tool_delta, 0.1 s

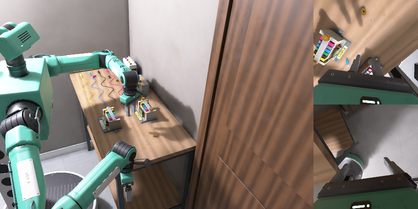R -102 929 715, 0 100 0, 26 0 -97, 110. L -116 842 1137, 0 100 0, -59 0 -80, 34. Base. Camera 961, 2 57 82, 100 -3 0

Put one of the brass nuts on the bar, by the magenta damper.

R500500500500500500500 L562485501501501470500 B500500500
